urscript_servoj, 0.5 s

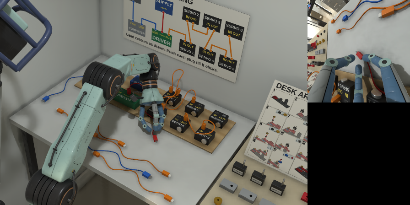R joints -7 31 73 -29 101 -36, 459 -59 38, -51 -52 -69, 45 52 -73, 22, tips 0 -19 147, 17 9 147, -16 9 146. Torso joints 56. Base. Camera -564 -673 1152, 66 40 -64, 56 -83 5
servoj([-0.1237, 0.5383, 1.2762, -0.5012, 1.7671, -0.6243])
rq_move(215)
set_thumb([0.000, -0.019, 0.147])
set_index([0.017, 0.009, 0.147])
set_middle([-0.016, 0.009, 0.146])
set_torso([0.056])
set_base([0.000, 0.000, 0.0000])

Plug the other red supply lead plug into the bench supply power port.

servoj([-0.0958, 0.5236, 1.3714, -0.5056, 1.6838, -0.6083])
rq_move(210)
set_thumb([0.000, -0.021, 0.147])
set_index([0.018, 0.010, 0.147])
set_middle([-0.017, 0.009, 0.146])
set_base([0.000, 0.000, -0.0001])
